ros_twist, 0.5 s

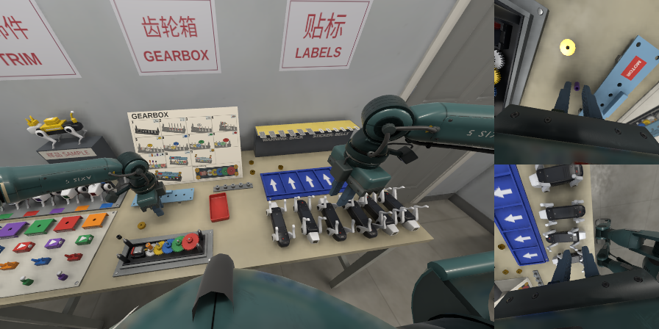R 331 -272 202, -1 0 -100, -100 -8 1, 21. L 480 249 28, -1 0 -100, 97 26 -1, 22. Base. Head -8 42. Camera 112 -11 536, 74 -10 -67, -14 -99 0

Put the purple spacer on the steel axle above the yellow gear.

right_twist: {linear: {x: 0.000, y: 0.000, z: 0.000}, angular: {x: 0.00, y: 0.00, z: 0.00}}
right_gripper: {position: 0.021}
left_twist: {linear: {x: 0.001, y: -0.001, z: -0.019}, angular: {x: 0.01, y: 0.00, z: -0.01}}
left_gripper: {position: 0.000}
cmd_vel: {linear: {x: 0.000, y: 0.000}, angular: {z: 0.000}}
head: {pan: 0.00, tilt: 0.00}
